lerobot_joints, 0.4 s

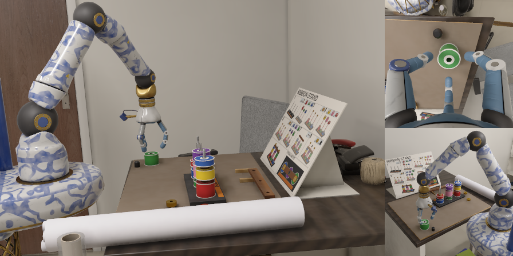R joints -14 28 20 109 -13 45 -3, 437 218 80, 0 0 -100, 72 70 0, 70, tips 0 -43 146, 37 21 146, -37 21 147. Torso joints 528. Base. Camera 68 -1286 449, 33 92 -20, 94 -35 -5
{"j1.pos": -13.6, "j2.pos": 28.0, "j3.pos": 20.4, "j4.pos": 109.2, "j5.pos": -13.5, "j6.pos": 44.9, "j7.pos": -2.8, "grip.pos": 49, "thumb_x.pos": 0.0, "thumb_y.pos": -42.9, "thumb_z.pos": 146.3, "index_x.pos": 37.0, "index_y.pos": 21.2, "index_z.pos": 146.4, "middle_x.pos": -37.1, "middle_y.pos": 21.2, "middle_z.pos": 146.7, "t1.pos": 528.4, "forward.pos": 0.0, "left.pos": 0.0, "turn_left.pos": 0.0}

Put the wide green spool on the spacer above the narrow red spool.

{"j1.pos": -14.4, "j2.pos": 30.3, "j3.pos": 19.5, "j4.pos": 109.8, "j5.pos": -14.6, "j6.pos": 42.1, "j7.pos": -1.9, "grip.pos": 44, "thumb_x.pos": 0.0, "thumb_y.pos": -37.9, "thumb_z.pos": 146.3, "index_x.pos": 33.0, "index_y.pos": 19.2, "index_z.pos": 146.4, "middle_x.pos": -33.1, "middle_y.pos": 19.2, "middle_z.pos": 146.7, "t1.pos": 528.5, "forward.pos": 0.1, "left.pos": 0.1, "turn_left.pos": 0.0}
